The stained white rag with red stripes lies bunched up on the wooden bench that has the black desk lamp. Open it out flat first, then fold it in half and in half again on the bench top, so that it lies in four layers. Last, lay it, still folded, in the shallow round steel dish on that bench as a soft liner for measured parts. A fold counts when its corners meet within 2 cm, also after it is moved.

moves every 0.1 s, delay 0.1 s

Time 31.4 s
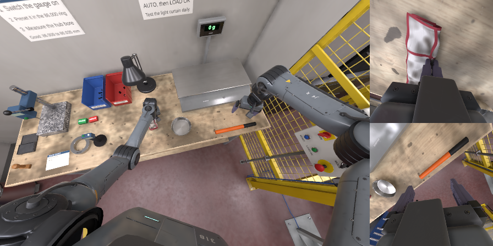C568 R581661330500600500596500472094e595562264 L438725349488599495592513538008e434641267

hold
hold
hold
hold
L500491495502499498500
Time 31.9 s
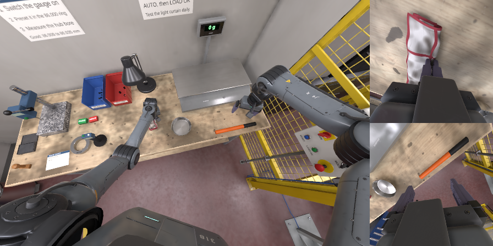C568 R581661330500600500596500472094e596562264 L438725349487599495592514537007e434641267

L500479491505499496500
L500468488506500495500
L499459488507500494500
L496456486506500496500
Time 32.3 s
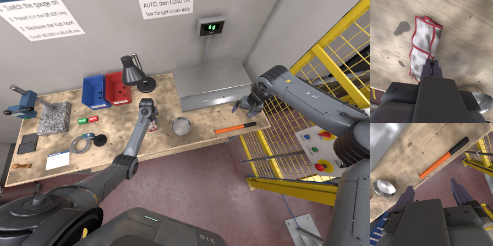C568 R581661330500600500596500472094e596562264 L438711344495600504592503539007e432647253

L493457484505500499500
L485460483
L476466483501500500500
L470476485
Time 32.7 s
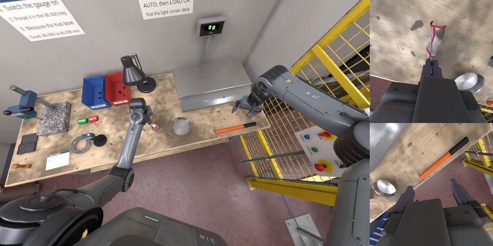C568 R581661330500600500596500472094e595562264 L432694337496600509592500539007e426649243

L469485486
L472492489499500500500
L478496493
L488497496
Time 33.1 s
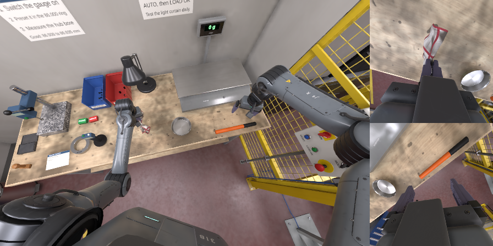C568 R581661330500600500596500472094e596562264 L420689332496600508592500539007e425650239

L496499499
hold
hold
hold
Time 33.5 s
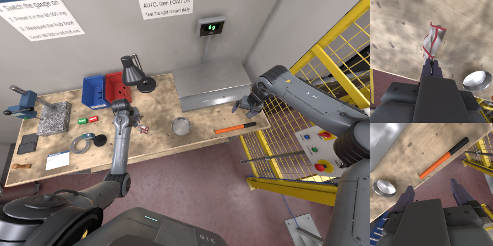C568 R581661330500600500596500472094e596562264 L418689332496600508592500539007e424650238

hold
hold
hold
hold
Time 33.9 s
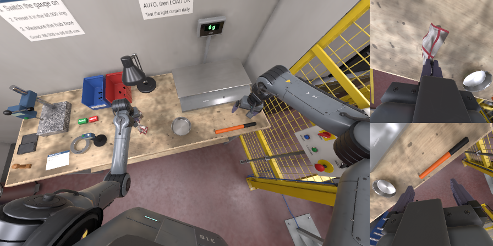C568 R581661330500600500596500472094e596562264 L418689332496600508592500539007e424650238

hold
hold
hold
hold
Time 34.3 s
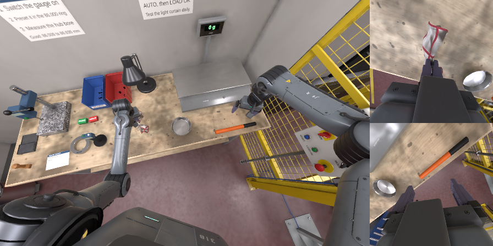C568 R581661330500600500596500472094e596562264 L419689332496600508592501539007e424650238

hold
hold
hold
hold
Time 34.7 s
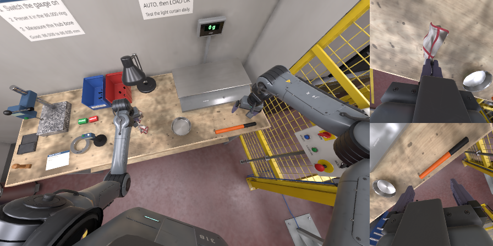C568 R581661330500600500596500472094e596562264 L419689332496600508592501539007e424650238

hold
hold
hold
hold
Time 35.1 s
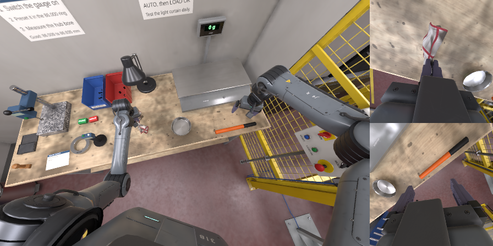C568 R581661330500600500596500472094e596562264 L419689332496600508592500539007e424650238

hold
hold
hold
hold
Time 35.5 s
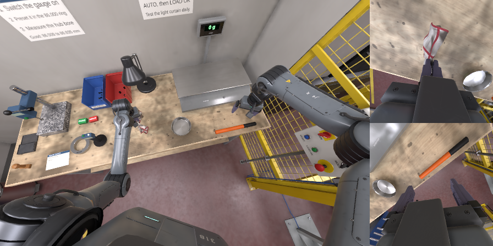C568 R581661330500600500596500472094e596562264 L419689332496600508592500539007e424650238

hold
hold
L507510503498500503500
L515521507495501507500
